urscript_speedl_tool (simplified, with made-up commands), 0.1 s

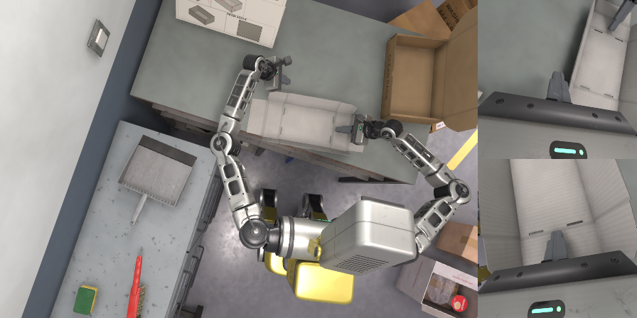R 416 1238 212, -62 77 14, 21 -1 98, 0. L 197 1168 386, 65 76 -3, -5 0 -100, 0. Base. Camera 1256, 1 100 7, 100 -1 0

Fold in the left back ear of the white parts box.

right: speedl(in_tool([0.000, 0.000, 0.000, 0.00, 0.00, 0.00]), a=5)
right: rq_move(255)
left: speedl(in_tool([-0.127, -0.021, 0.086, 0.00, -0.03, -0.01]), a=5)
left: rq_move(255)
set_base([0.000, 0.000, 0.00])
